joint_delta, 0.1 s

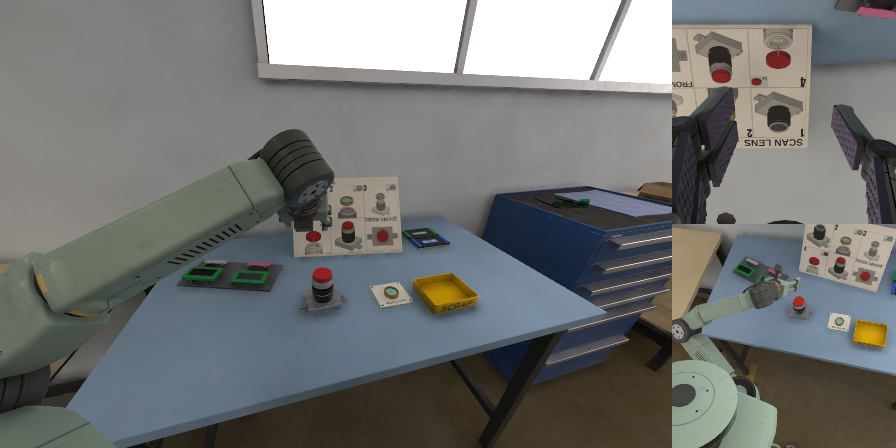R joints -67 109 49 121 97 88 -59, 717 -3 265, 78 -1 -63, 3 100 1, 70. Torso joints 573. Base. Camera 247 -12 475, 90 -11 -42, -13 -99 0

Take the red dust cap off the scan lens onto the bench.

R522500523464457512550500 B500500500
